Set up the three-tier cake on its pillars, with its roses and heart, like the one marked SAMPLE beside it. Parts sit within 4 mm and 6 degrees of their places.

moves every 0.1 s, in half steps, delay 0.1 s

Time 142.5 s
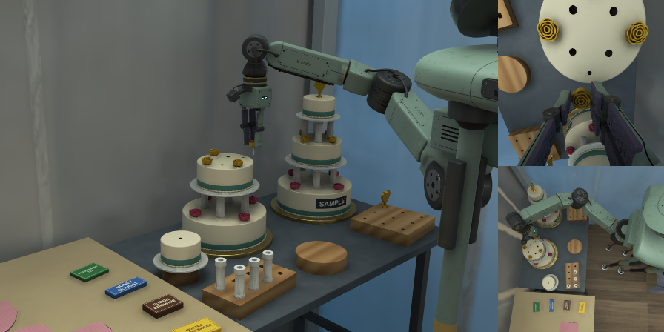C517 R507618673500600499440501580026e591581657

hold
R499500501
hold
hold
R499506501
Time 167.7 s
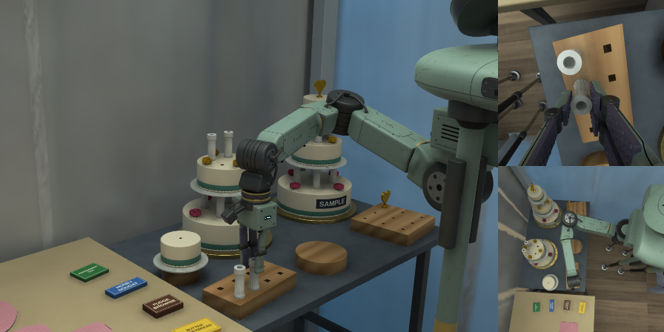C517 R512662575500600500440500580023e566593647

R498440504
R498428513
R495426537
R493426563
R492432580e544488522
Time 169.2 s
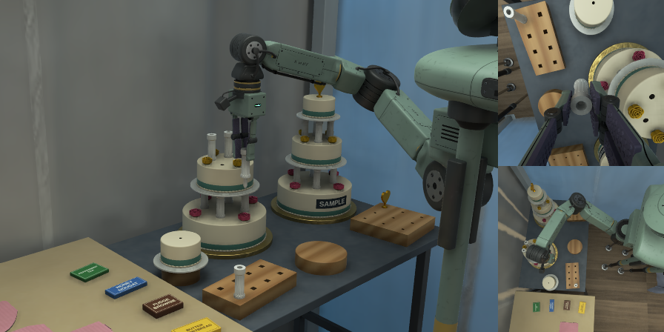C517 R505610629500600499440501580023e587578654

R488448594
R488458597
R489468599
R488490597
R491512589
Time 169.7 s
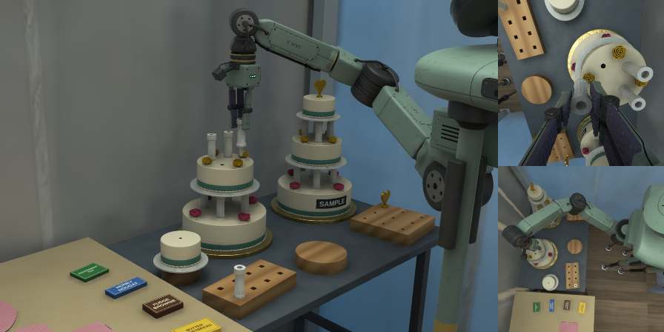C517 R502601655500600499440501580023e584576651

R491528559
R494532529
R497522508
hold
hold
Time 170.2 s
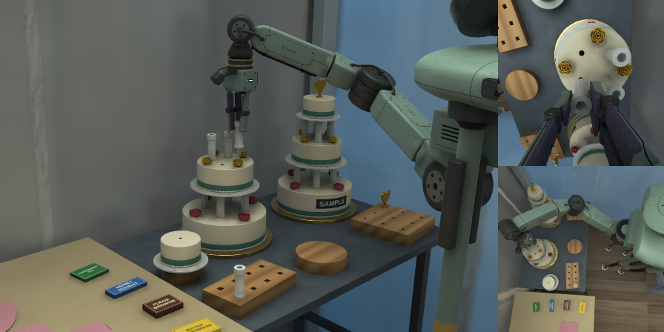C517 R501606663500600500440500580023e584579653

hold
hold
R501504499501500499500
R504510499
R503518500
R501524501
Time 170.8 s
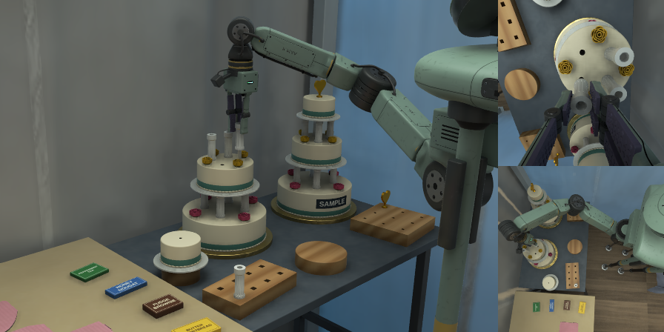C517 R501608663501600500440500580023e584580653

R500528500
R500530500
R500528500
R500524500
R500514500
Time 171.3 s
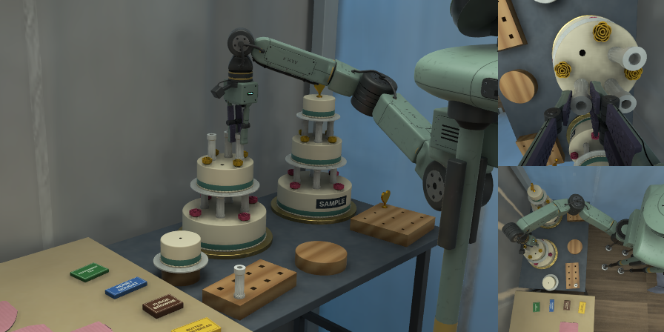C517 R501615663501600500440500580023e586583656

hold
hold
R500500500500500500515
hold
hold
hold
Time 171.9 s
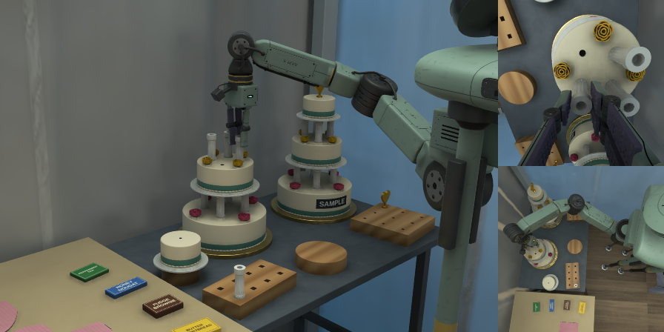C517 R501616663501600500440500580031e586583656

hold
hold
R500496500
R500478500
R500458497
R499446490
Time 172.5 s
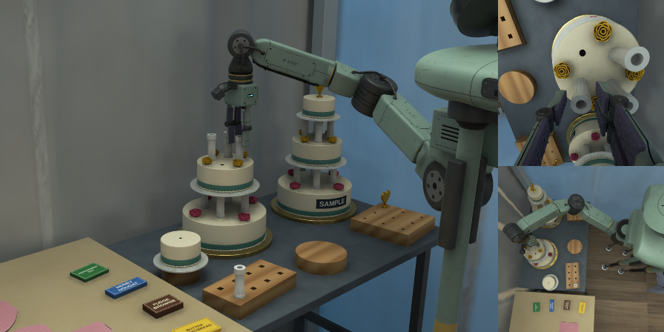C517 R501613663501600500440500580038e585581655

R500448476
R501464445
R501484412
R502508393
R501528394500500500500
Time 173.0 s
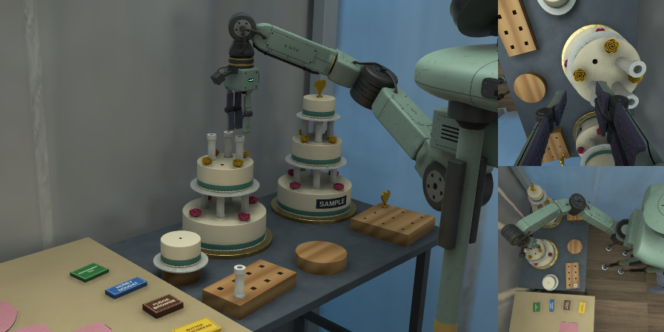C517 R502604649501600501440500580038e585577652

R501542394
R502548395
R502554395
R501558397
R499562401
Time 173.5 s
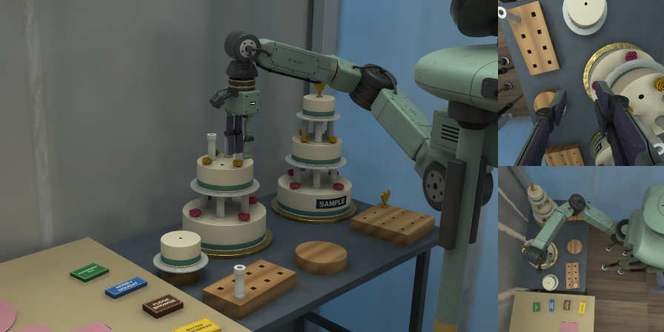C517 R502616621500600501440499580038e583579652

R502562401
R502562401
R502562404e460524488
R501564402
R501562402499500501500
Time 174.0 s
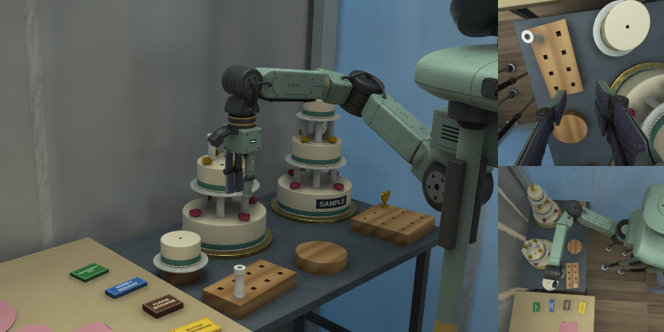C517 R503632596501600501440500580038e572584649

R501560402
R502560404
R502564409
R501564424
R500556449
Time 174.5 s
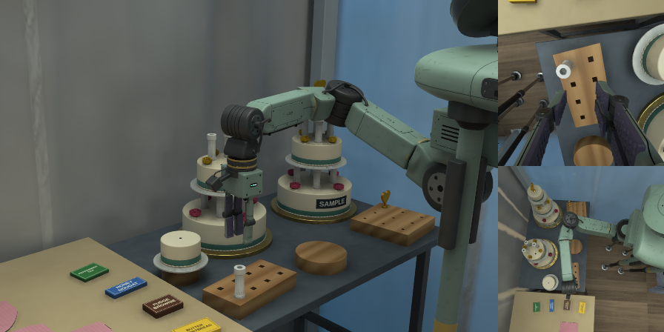C517 R504648571500600501440499580038e559588640

R500544473
R500522494
R501508499
hold
hold
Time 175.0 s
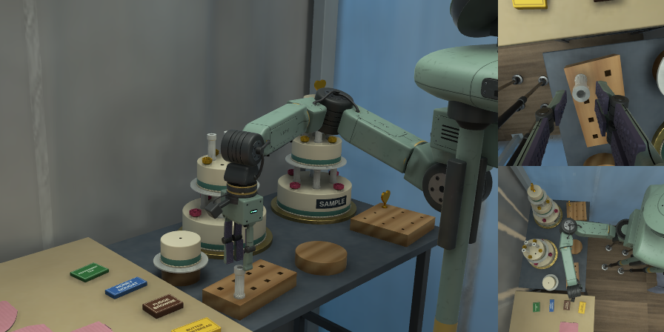C517 R504656566500600501440500580038e557591639

R499514501
R497530500497500500500
R499536499
R499530499
R500518500
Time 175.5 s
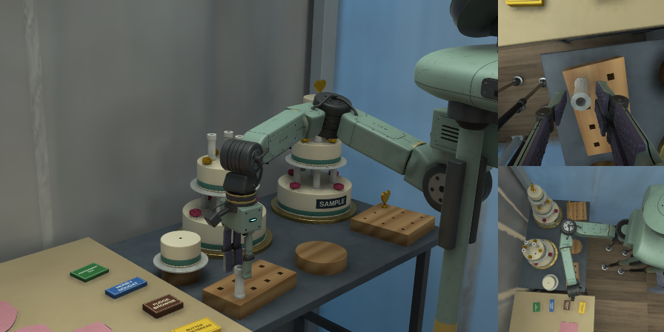C517 R504662566500600499440501580038e556594639

hold
hold
hold
R500500500500500500484
hold
hold
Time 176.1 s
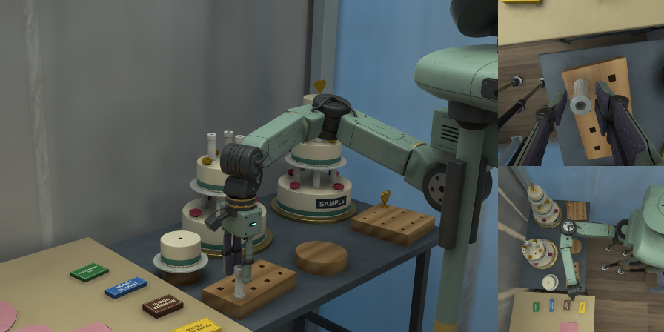C517 R504663566500600499440501580036e556594639

hold
hold
hold
R500488500
R500470500
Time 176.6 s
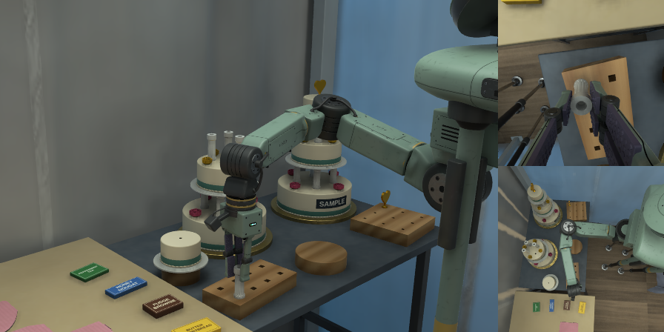C517 R504663566500600499440501580023e556594639

R500452503
R500438506
R497430524500494500500
R493430552500484500500
R491434576500478500500
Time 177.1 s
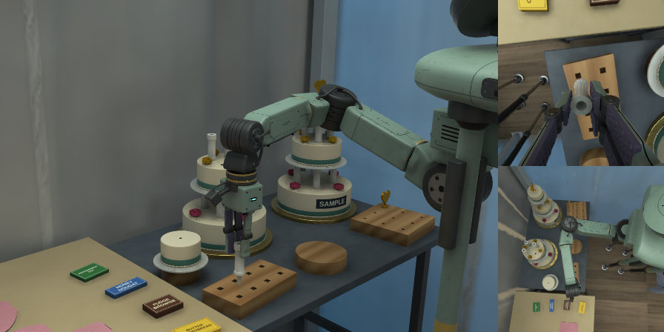C517 R503647571500600499436500577023e561588641

R489438586501476499500
R489440589501476499500
R489440589500474500500
R487440590501474501500
R487438587503476500500
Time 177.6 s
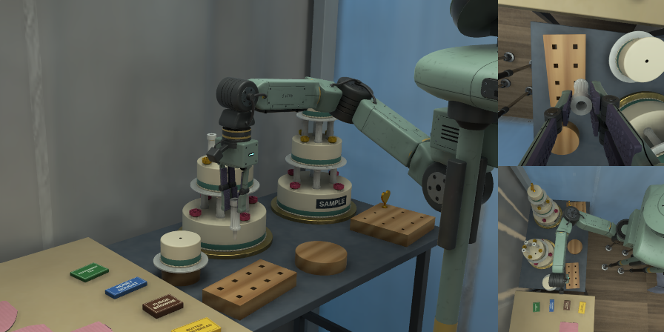C517 R500630595500600499420500560023e571585648

R487438587501476499500
R489436589500474500500
R489440589500474500500
R487440590501474501500
R487442590503474500500
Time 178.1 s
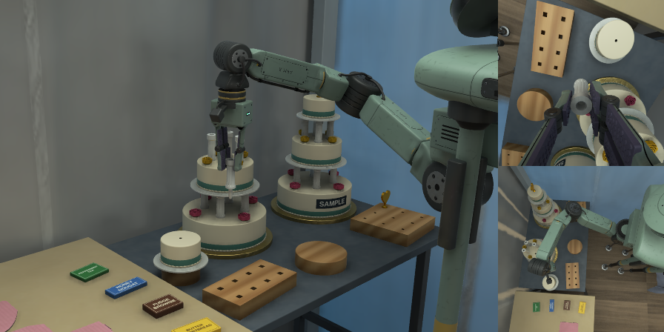C517 R496614618500600499408500540023e576582650

R488446591503474500500
R488450597503474500500
R487460598501472501500
R485472600500472500500
R485490597503472500500
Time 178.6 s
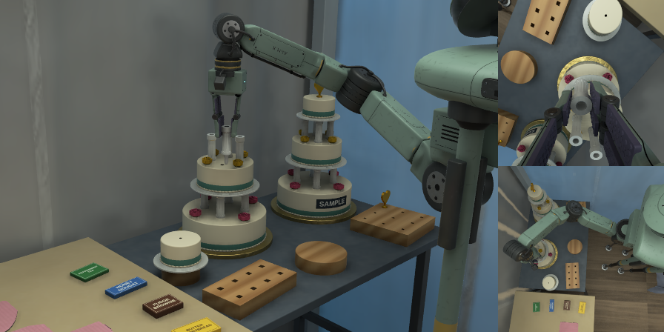C517 R492602643500600499401500517023e574579647

R489508577503478500500
R493522546503486500500
R496524522
R497514506
hold
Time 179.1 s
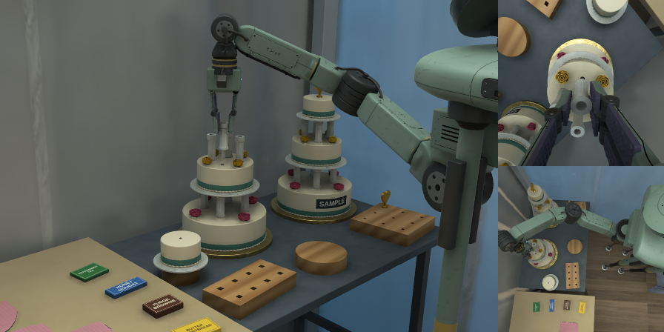C517 R491605655500600500400500505023e573581648

hold
hold
hold
R499508501
R497516503499498501500
R497522503
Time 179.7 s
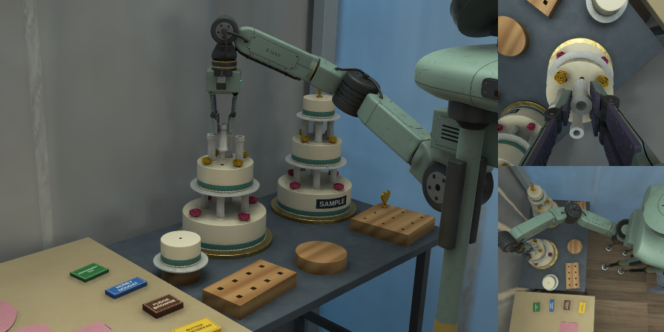C517 R490607655500600500400500505023e573582648

R499524501
R500528500
R500532500
R500530500
R500524500
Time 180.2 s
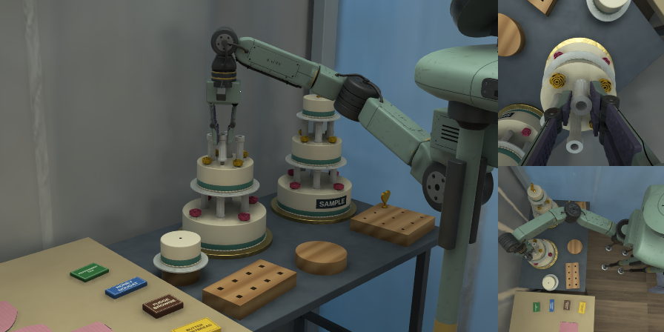C517 R490614655499600500400499505023e575586651

hold
R500504500
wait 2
R500500500500500500540
R500500500500500500540
R500500500500500500540
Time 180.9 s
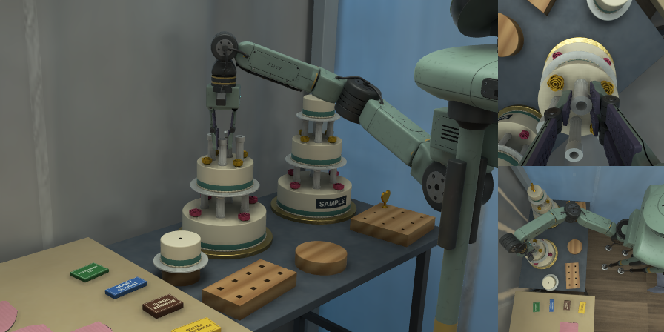C517 R490616655499600500400499505025e575586651

R500500500500500500540
R500500500500500500540
R500500500500500500540
R500500500500500500540
R500500500500500500540
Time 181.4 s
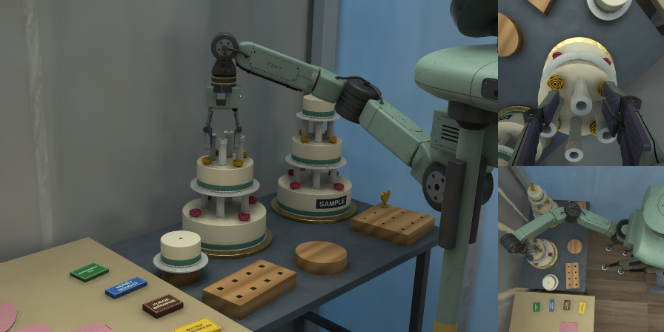C517 R490616655499600500400499505067e575586651

R500500500500500500540
R500500500500500500538
hold
hold
hold
